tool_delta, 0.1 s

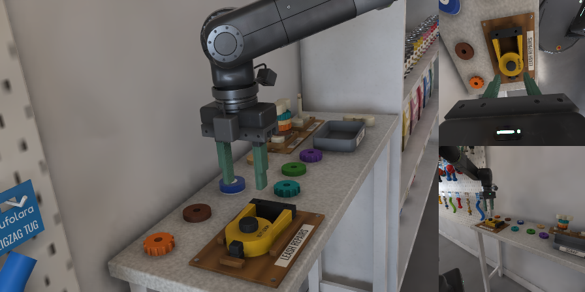R 8 288 644, 1 100 0, 83 -1 -55, 50. Base. Camera 416, -4 34 94, 99 11 0

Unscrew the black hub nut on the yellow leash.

R501498545500500520500 B500500500
